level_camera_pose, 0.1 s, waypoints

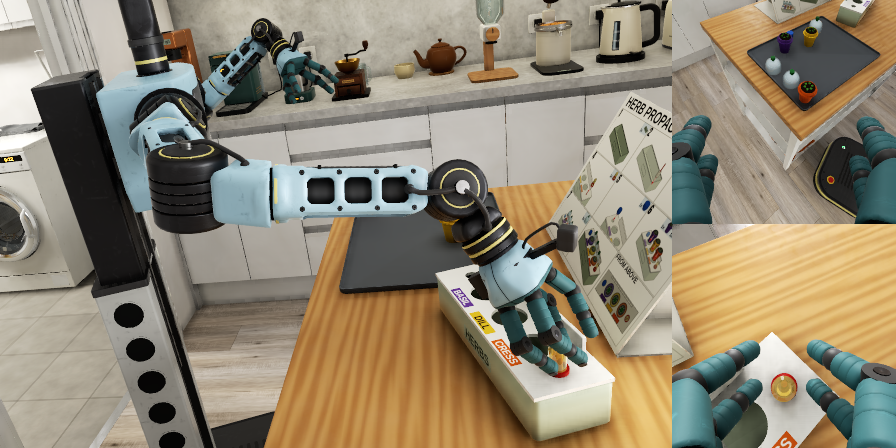R 207 417 539, 49 81 -33, -56 0 -83, 36, tips 19 -26 131, 19 26 131, -19 27 131, -19 -27 131. L -96 246 1500, 50 66 -56, -72 -3 -69, 112, tips 19 66 131, 19 -66 131, -19 -66 131, -19 66 131. Camera 1385, -6 39 92, 99 15 0
R552604385549581467444500417036t500500500i500500500m500500500r500500500 L476561625550566444428497431112t500500500i500500500m500500500r500500500

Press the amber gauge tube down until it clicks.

R552605385548581467444500417036
